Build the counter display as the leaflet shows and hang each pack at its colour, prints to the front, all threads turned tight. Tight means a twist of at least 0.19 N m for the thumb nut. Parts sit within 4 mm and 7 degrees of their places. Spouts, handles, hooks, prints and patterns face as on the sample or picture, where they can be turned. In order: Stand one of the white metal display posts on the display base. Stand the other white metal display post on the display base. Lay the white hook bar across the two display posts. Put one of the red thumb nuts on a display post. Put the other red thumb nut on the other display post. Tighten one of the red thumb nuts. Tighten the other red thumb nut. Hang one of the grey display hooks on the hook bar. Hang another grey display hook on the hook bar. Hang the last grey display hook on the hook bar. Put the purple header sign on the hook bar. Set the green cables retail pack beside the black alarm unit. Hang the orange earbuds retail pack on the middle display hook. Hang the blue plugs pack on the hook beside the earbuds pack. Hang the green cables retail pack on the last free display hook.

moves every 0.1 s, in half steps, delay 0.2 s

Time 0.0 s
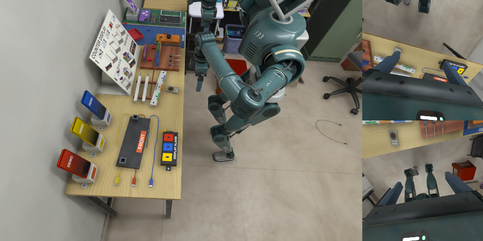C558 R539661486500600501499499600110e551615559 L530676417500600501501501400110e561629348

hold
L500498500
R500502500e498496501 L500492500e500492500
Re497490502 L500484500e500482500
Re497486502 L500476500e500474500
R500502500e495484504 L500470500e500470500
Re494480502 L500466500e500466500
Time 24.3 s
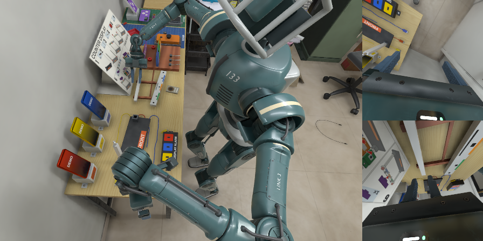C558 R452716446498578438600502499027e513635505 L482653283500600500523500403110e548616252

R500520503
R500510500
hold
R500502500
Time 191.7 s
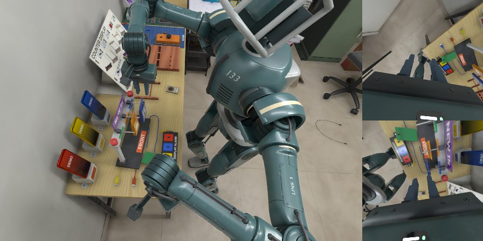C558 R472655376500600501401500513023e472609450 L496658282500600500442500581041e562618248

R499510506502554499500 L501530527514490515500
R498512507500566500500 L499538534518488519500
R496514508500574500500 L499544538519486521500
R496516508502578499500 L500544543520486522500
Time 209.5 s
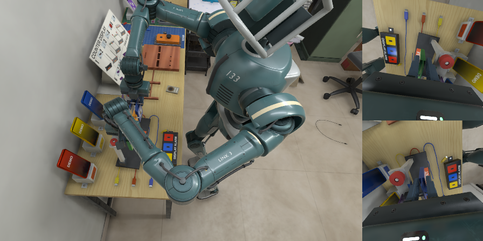C558 R465686386501600501599499488022e473615459 L459684340500600502401500511022e509631283

L500498500
R501490502 L500490500
R501476502 L500476500
R501456502 L500456500
R501438504 L502436499
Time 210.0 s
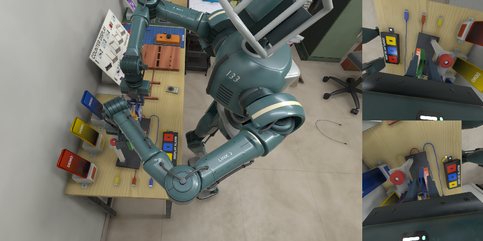C558 R465684386501600501599499488023e473615459 L459683340500600502401500511023e509630283

R504430512e513462520 L504424492e501458492
R511434524 L509422483e507456489
R518438539 L512422473e514462482
R523444553 L517430469e515470481
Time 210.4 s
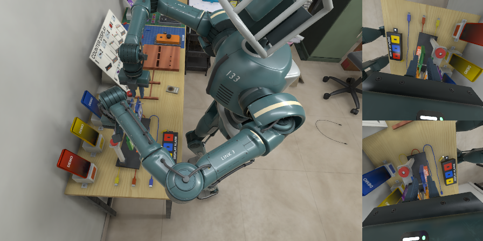C558 R466670389501600501599499488023e476607463 L460667338500600502401500511023e509622281

R523450556 L515448473e515472483
R519456551500498500500 L509464483e510480490
R514468537 L504482489
R510480523
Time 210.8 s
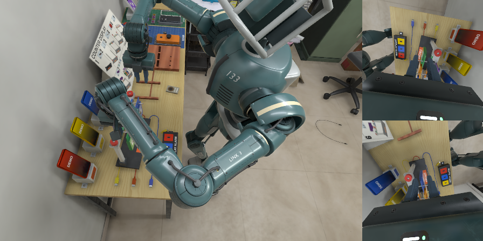C558 R471659400501600500599499489023e483604474 L463655333500600502401500511023e513616278

R506492511
hold
hold
hold
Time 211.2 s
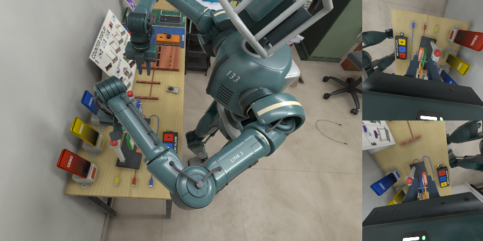C558 R472656403501600500599499489023e485603477 L463654332500600502401500511023e513616277

hold
hold
hold
hold
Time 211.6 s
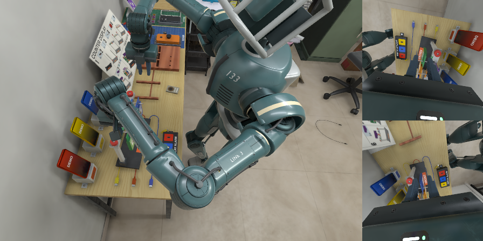C558 R472656403501600501599499489023e485603477 L463654332500600502401500511023e513616277

hold
hold
hold
hold
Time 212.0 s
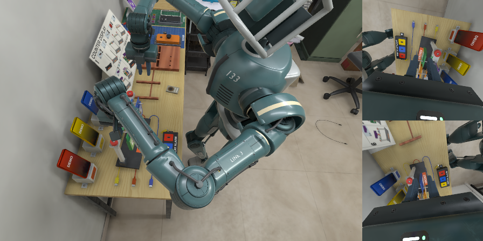C558 R472656403501600501599499489023e485603477 L463654332500600502401500511023e513616277

done
